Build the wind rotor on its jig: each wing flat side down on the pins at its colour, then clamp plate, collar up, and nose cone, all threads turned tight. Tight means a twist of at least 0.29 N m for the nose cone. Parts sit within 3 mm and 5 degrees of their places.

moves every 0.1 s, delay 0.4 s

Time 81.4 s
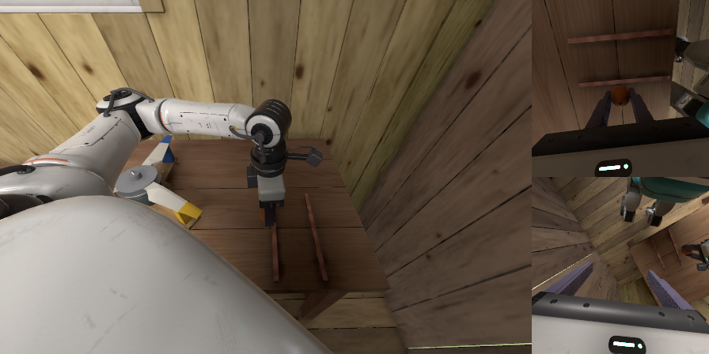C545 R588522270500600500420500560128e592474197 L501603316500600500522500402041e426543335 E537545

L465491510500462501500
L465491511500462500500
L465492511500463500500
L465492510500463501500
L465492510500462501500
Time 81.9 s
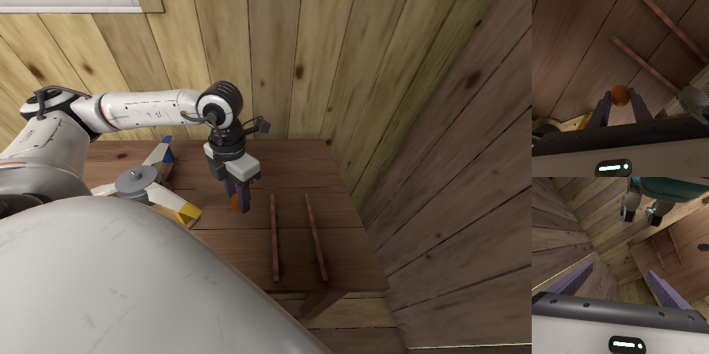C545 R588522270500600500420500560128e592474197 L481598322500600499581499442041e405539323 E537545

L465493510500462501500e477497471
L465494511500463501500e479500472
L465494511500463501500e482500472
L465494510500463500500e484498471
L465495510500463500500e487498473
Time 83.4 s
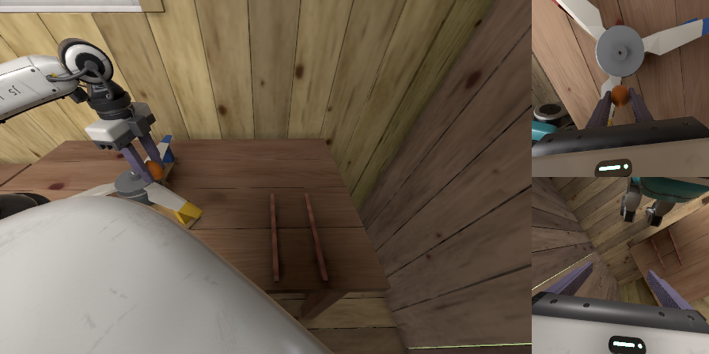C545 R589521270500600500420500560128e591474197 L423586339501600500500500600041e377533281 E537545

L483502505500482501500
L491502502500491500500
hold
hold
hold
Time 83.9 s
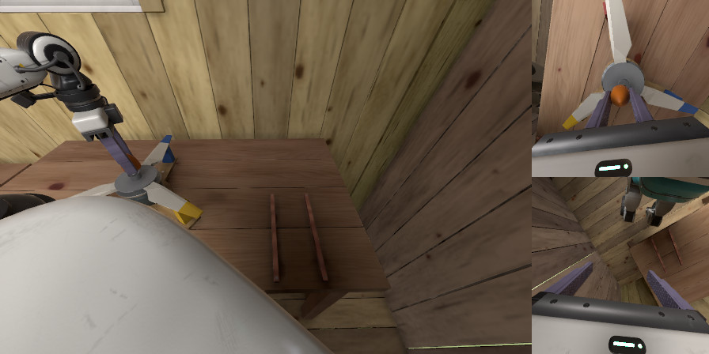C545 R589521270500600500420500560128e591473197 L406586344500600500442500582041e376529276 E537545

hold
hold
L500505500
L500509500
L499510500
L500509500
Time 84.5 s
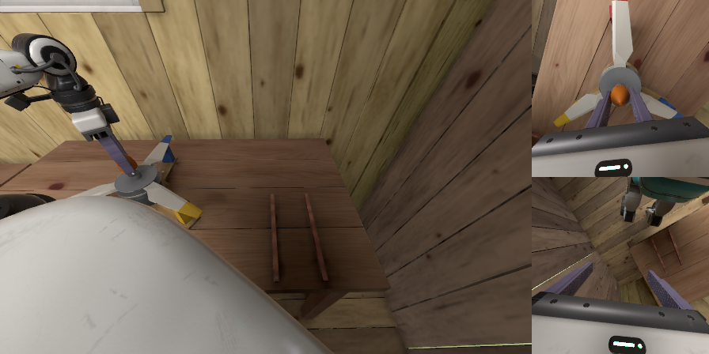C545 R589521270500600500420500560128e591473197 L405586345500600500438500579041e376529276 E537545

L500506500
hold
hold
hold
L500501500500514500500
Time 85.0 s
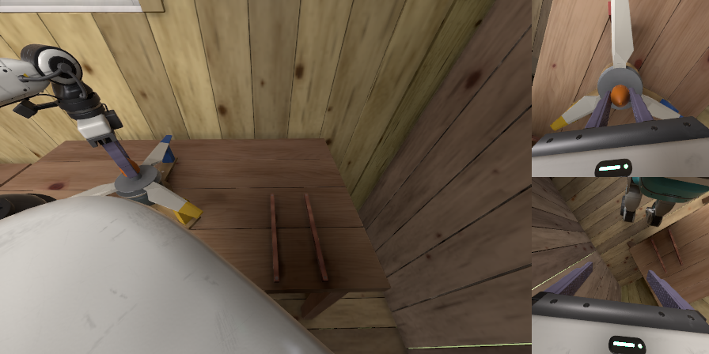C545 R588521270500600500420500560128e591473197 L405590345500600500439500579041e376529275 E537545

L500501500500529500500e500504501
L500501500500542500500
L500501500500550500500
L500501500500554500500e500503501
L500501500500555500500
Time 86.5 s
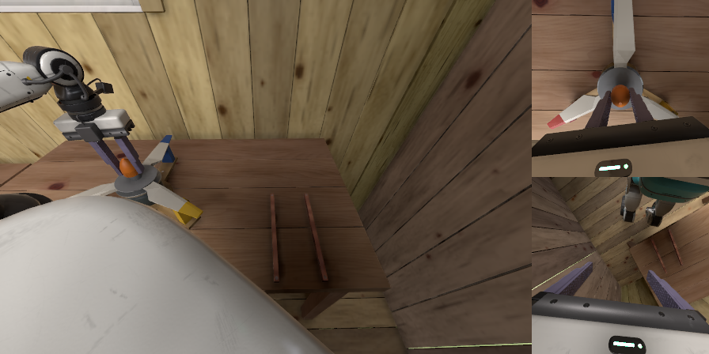C545 R589521270500600500420500560128e591473197 L405590345500600500600500496041e376532276 E537545

L500501500500555500500
L500501500500555500500
L500501500500555500500e500502500
L500501500500554500500
L500501500500554500500e500504501
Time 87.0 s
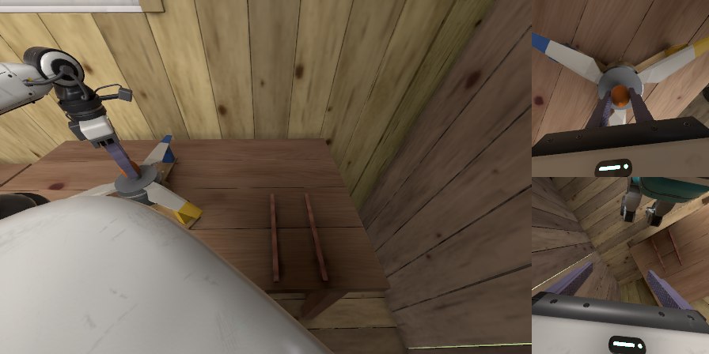C545 R588521270500600500420500560128e591473197 L405591345500600500547500412041e376534276 E537545

L500501500500555500500
L500501500500555500500
L500501500500554500500e500501500
L500501500500554500500
L500501500500554500500e500504501
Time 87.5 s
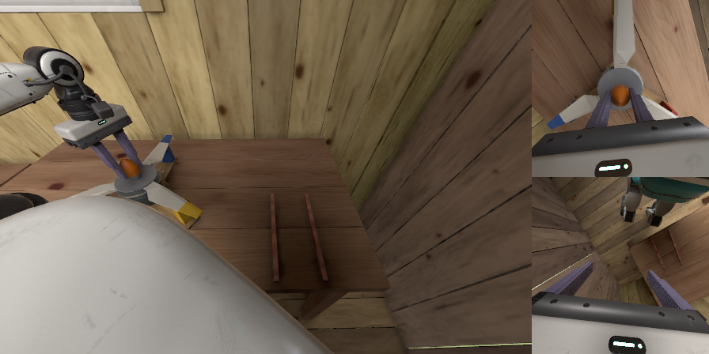C545 R588521270500600500420500560128e591473197 L405591345500600500447500415041e376535276 E537545

L500501500500548500500
L500501500500539500500
L500501500500523500500
L500501500500508500500
hold
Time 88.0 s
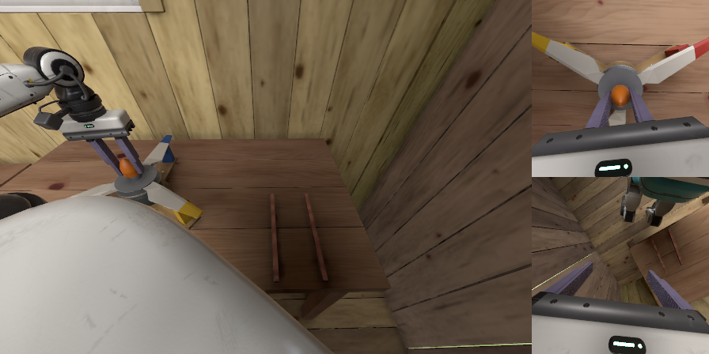C545 R588521270500600500420500560128e591473197 L405591345500600500400500499041e376536276 E537545

hold
L500501500500488500510
L500501500500475500500e500503501
L500501500500460500500
L500501501500448500500
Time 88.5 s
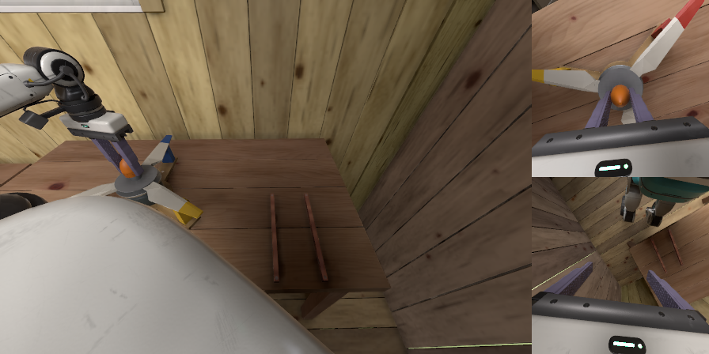C545 R588521270500600500420500560128e591473197 L405591345500600500402500520041e376536276 E537545

L500500500500443500500e500498500
L500499500500442500500
L500499501500442500500e500500501
L500500500500442500500
L500501500500442500500
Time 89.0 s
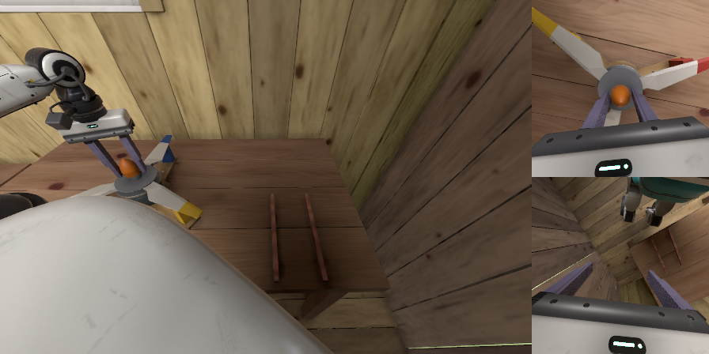C545 R589521270500600500420500560128e591473197 L405591345500600500417500444051e376535276 E537545

L500500500501442500500e500499499
L500500501501442500500
L500500500500442500500
L500500500500442500500e500499500
L500500500500442500500
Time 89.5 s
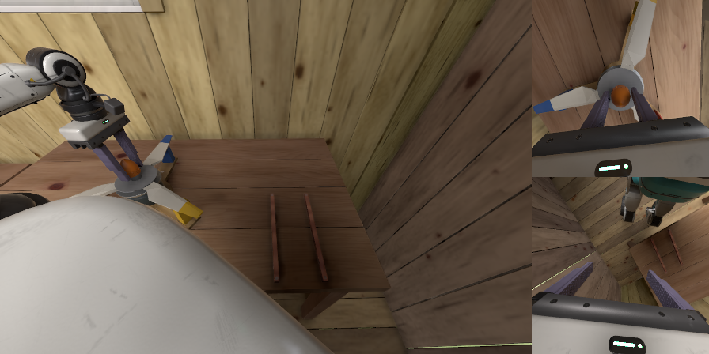C545 R589521270500600500420500560128e591473197 L405591345500600500513500401051e376534276 E537545

L500500500500442500500e500499500
L500500500500442500500
L500500500501442500500e500499499
L500500500501442500500
L500500500500442500500
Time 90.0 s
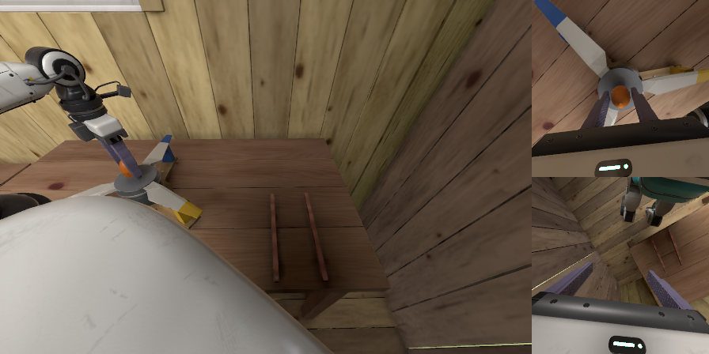C545 R588521270500600500420500560128e591473197 L405591345500600500595500468051e376533276 E537545

L500500500500442500500e500499500
L500500500500442500500
L500500500500443500500
L500500500500442500500e500498500
L500500500500442500500
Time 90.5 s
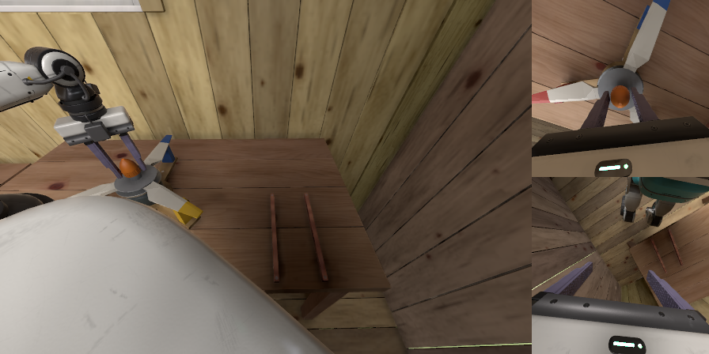C545 R588521270500600500420500560128e591473197 L405591345500600500570500571051e376532276 E537545

L500500500500442500500e500497499
L500500500500444500460
L501500500500455500460e500499500
L500500500500470500460
L500500500500494500500
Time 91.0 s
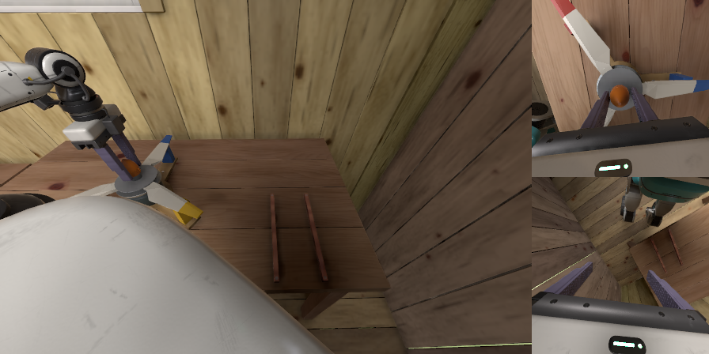C545 R589521270500600500420500560128e591473197 L405591345500600500468500595051e376530276 E537545

L500500501500517500490
L500500501500538500490e500505502
L500500501500552500490
L500500501500557500500
L499500501500557500500e500503501
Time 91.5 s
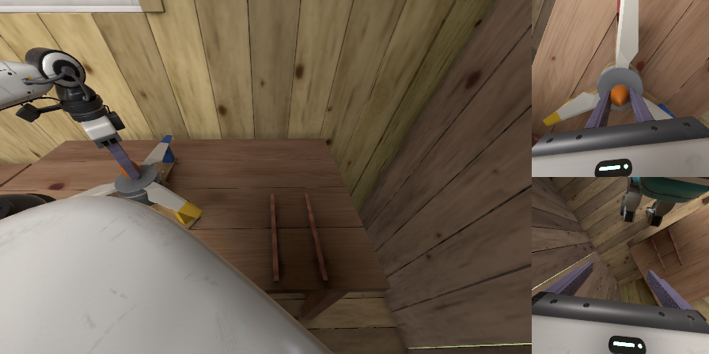C545 R588521270500600500420500560128e591473197 L405591345500600500438500578042e376529276 E537545

L499500501500558500500
L499500501500558500500e500504501
L499500502500558500500
L500500502500558500500
L500500502500558500500e500503502
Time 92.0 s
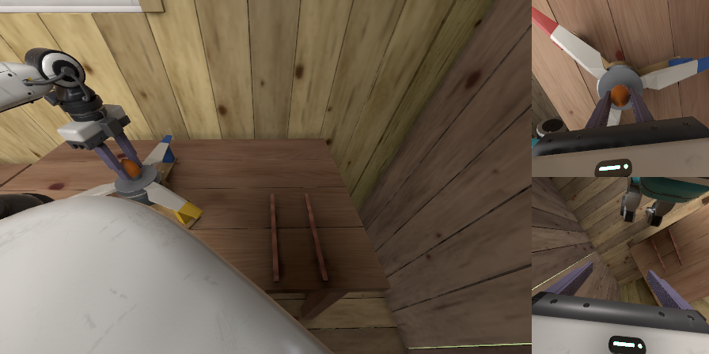C545 R588521270500600500420500560128e591473197 L405591345500600500537500593042e376531276 E537545

L500500502500558500500
L500500502500558500500e500504502
L500500502500558500500
L500500502500558500500
L501500502500558500500e500504502
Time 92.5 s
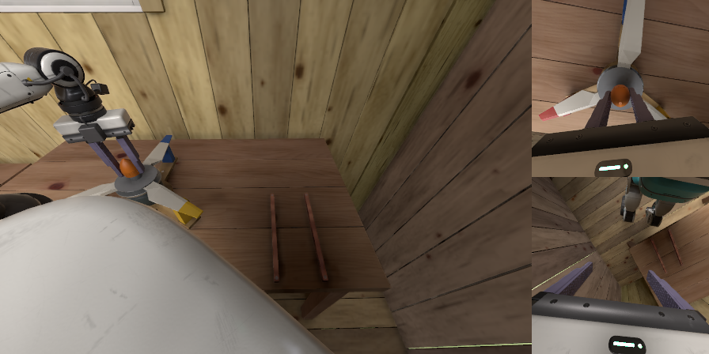C545 R588521270500600500420500560128e591473197 L405591344500600500600500509042e376532276 E537545

L501500502500558500500
L501500502500558500500
L501500502500558500500e500504502
L501500502500558500500
L501500501500558500500
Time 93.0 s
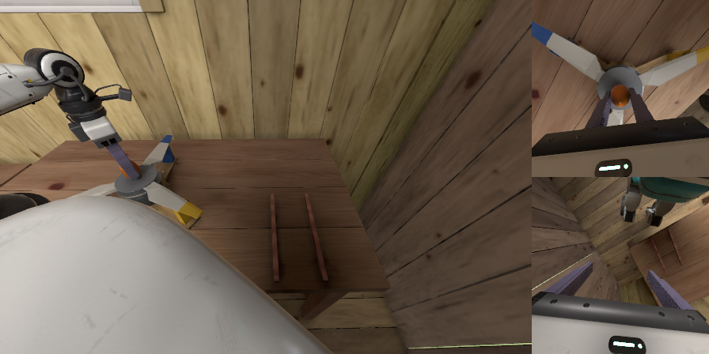C545 R589521270500600500420500560128e592473197 L405591345500600500554500416042e376534276 E537545

L501500501500558500500e500502501
L501500501500558500500
L501500501500558500500e500503501
L501500501500558500500
L501500501500556500500
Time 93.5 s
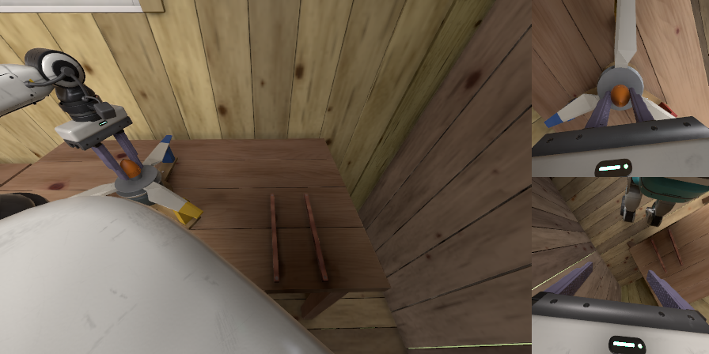C545 R589521270500600500420500560128e591473197 L405591345500600500449500414042e376535276 E537545

L501500500500549500500e500502501
L501500500500538500500
L500500500500522500500
hold
hold
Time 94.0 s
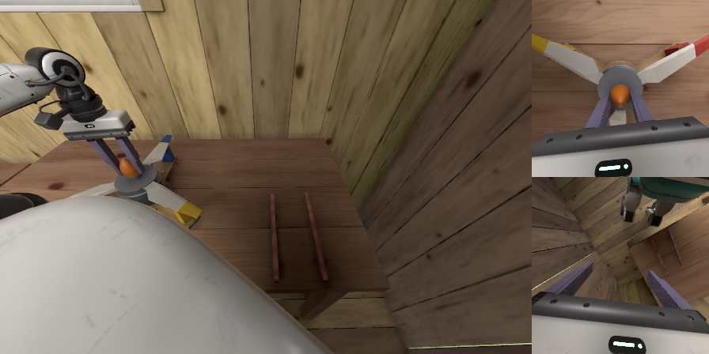C545 R588521270500600500420500560128e591473197 L405591345500600500400500501042e376535277 E537545

hold
L500500500500489500510
L500500500500475500509
L500500500500460500500e500502501
L500500500500448500500
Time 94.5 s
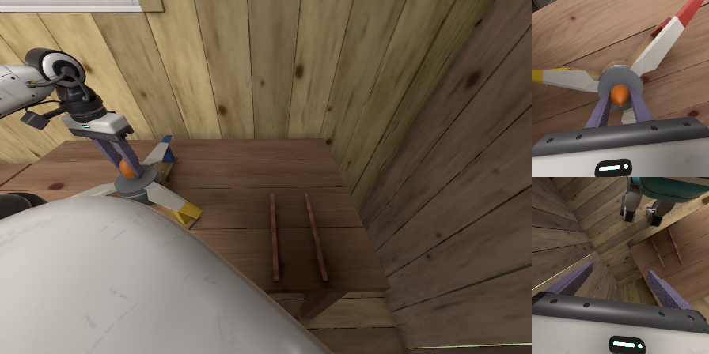C545 R588521270500600500420500560128e591473197 L405591345500600500402500520042e376536277 E537545

L500500500500443500500
L500500500500442500500e500499500
L500500500500442500500
L500500500500442500500e500499500
L500500500500442500500
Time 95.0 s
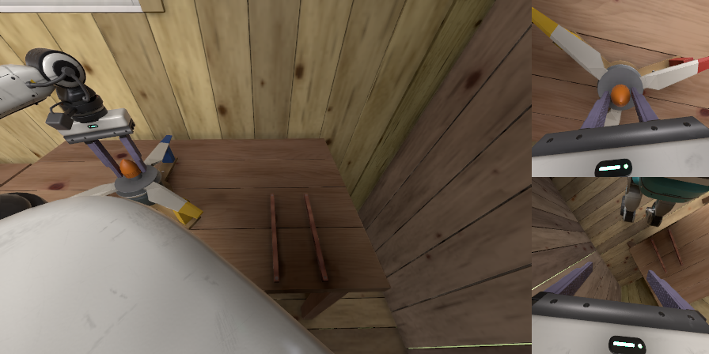C545 R588521270500600500420500560128e591473197 L405591345500600500417500444051e376535276 E537545

L500500500500442500500e500499500
L500500500500442500500
L500500500501442500500e500499499
L500500500501442500500
L500500500500442500500e500499500
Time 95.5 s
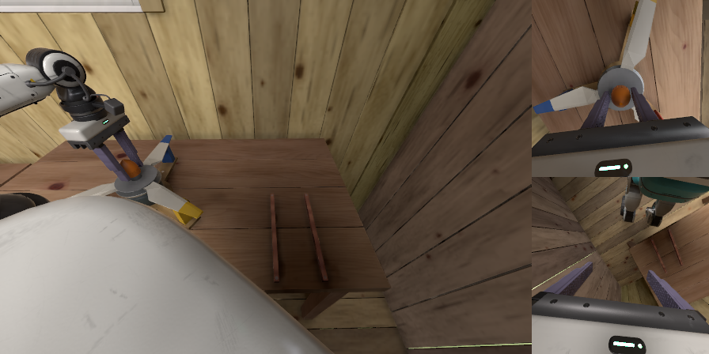C545 R588521270500600500420500560128e591473197 L405591345500600499513499401051e376534276 E537545

L500500500500442500500
L500500500500442500500
L500500500500442500500e500499500
L500500501500442500500
L501500500500442500500e500499500
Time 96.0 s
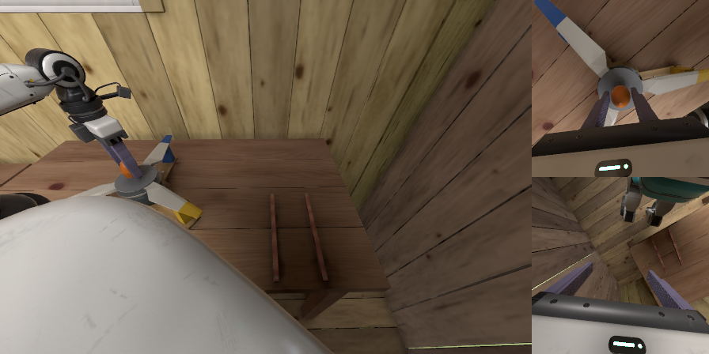C545 R589521270500600500420500560128e591473197 L405591345500600500595500468051e376533276 E537545

L501500500500442500500
L500500500500442500500e500499500
L499500500500442500500
L500500500500443500500
L500500500500442500500e500497499
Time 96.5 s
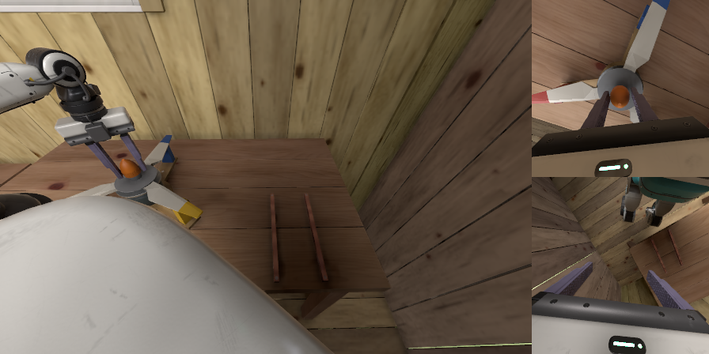C545 R588521270500600500420500560128e591473197 L405591345500600500571500571051e376532276 E537545

L500500500500442500500
L500500500500444500496e500499500
L500500500500455500500
L500500500500470500500
L500500500500494500496
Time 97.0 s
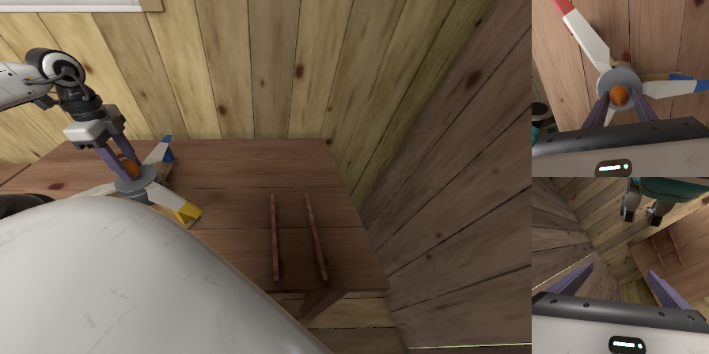C545 R588521270500600500420500560128e591473197 L405591345500600500468500595051e376530276 E537545

L500500500500517500500
L500500500500538500496e500504501
L499500500500552500500
L499500500500557500500e500503501
L499500501500558500500
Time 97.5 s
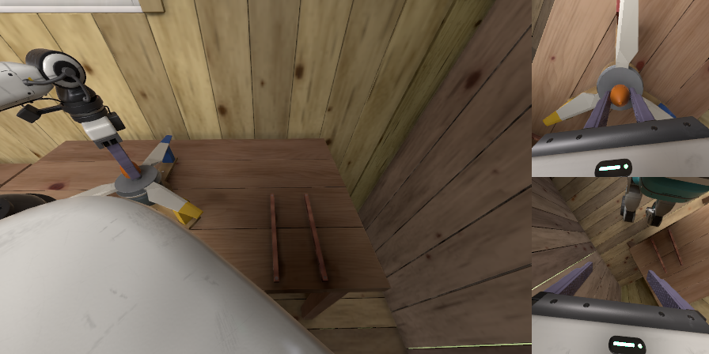C545 R588521270500600500420500560128e591473197 L405591345500600500438500579043e376529276 E537545

L499500501500558500496e500505502
L498500501500558500500
L499500502500558500500
L499500502500558500500e500503502
L499500503500558500500
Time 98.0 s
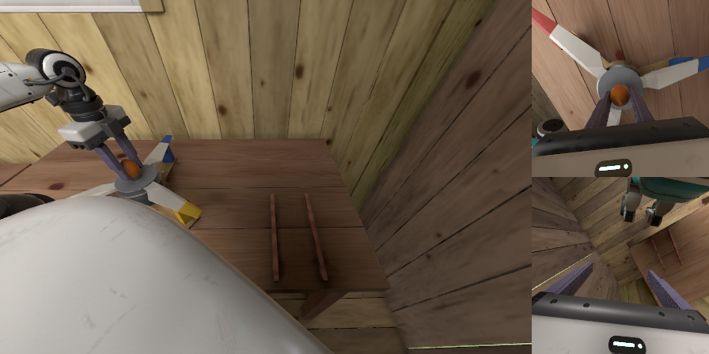C545 R588521270500600500420500560128e591473197 L405591345500600500537500593042e376531276 E537545

L499500503501558500500e500504501
L500500503501558500500
L500500503501558500500e500504501
L500500503501558500500
L501500503501558500500
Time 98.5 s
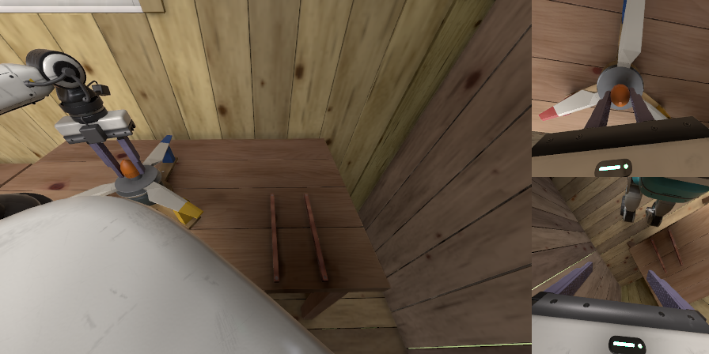C545 R588521270500600500420500560128e591473197 L405591344500600499600500509042e376533276 E537545

L501500503500558499500e500504502
L502500503500558499500
L502500502500558499500
L502500502500558499500e500503501
L502500501500558499500
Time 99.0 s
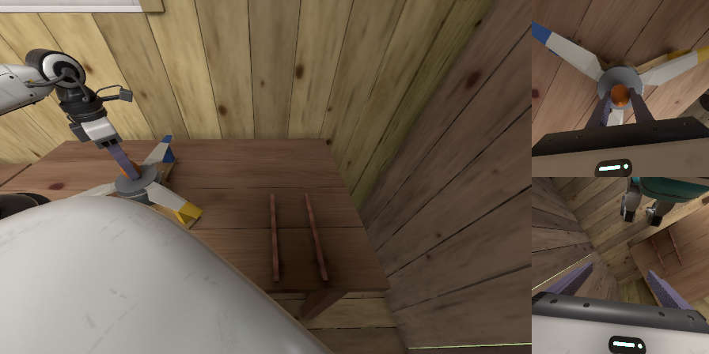C545 R588521270500600500420500560128e591473197 L404592344499600500554500416042e376534276 E537545

L502500501500559499500
L502500501499559499500e500503502
L502500500499558500500
L502500500499558500500e500503502
L502500500499557500500
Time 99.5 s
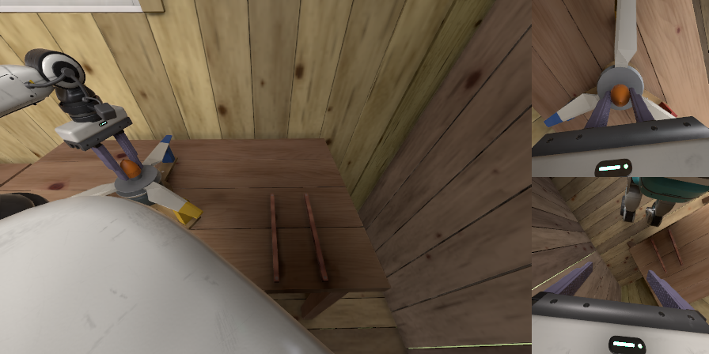C545 R589521270500600500420500560128e591473197 L404591345500600500449500414042e376534276 E537545

L501500500500549500500
L501500499500538500500e500502500
L500500499500522500500
hold
hold
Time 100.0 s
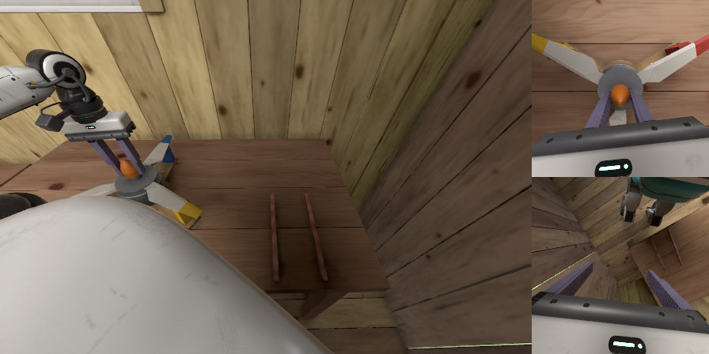C545 R588521270500600500420500560128e591473197 L405592345500600500400500501042e376535276 E537545

hold
L500500499500489500510
L500500499500475500508
L500500499500460500500e500500500
L500500499500448500500
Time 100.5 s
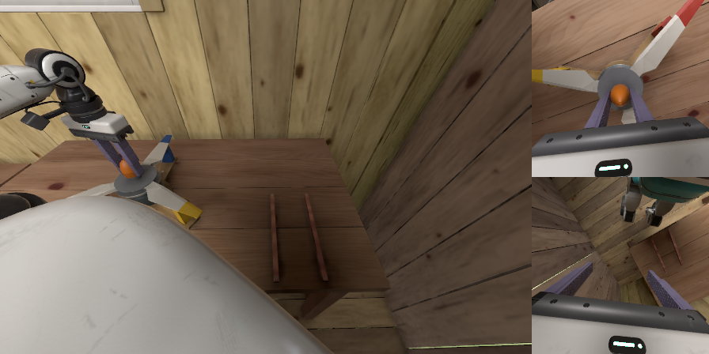C545 R588521270500600500420500560128e591473197 L405591345500600500402500520042e376536276 E537545

L500500500500442500500e500498500
L500500501500442500500
L501500501500442500500e500500501
L500500500500442500500
L500500500500442500500e500499500
